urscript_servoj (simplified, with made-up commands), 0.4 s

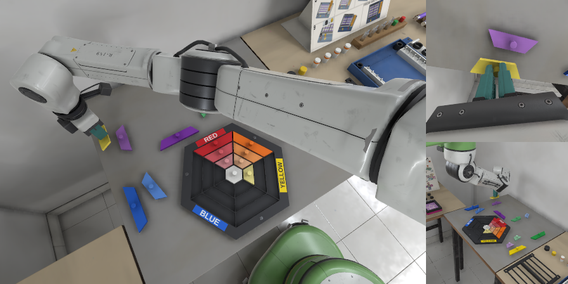R joints 7 58 -60 47 -133 86 117, 915 194 59, 1 0 -100, -100 -8 -1, 12. Torso joints 530. Base. Head -45 66. Camera 485 153 608, 29 -29 -91, -71 -71 0
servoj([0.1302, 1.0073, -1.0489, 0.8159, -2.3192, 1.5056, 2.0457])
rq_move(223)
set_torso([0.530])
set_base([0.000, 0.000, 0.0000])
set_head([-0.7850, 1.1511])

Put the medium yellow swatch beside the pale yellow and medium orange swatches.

servoj([0.4696, 0.9171, -1.2600, 1.3549, -2.2789, 1.6762, 1.7200])
rq_move(255)
set_base([0.000, 0.000, 0.0001])
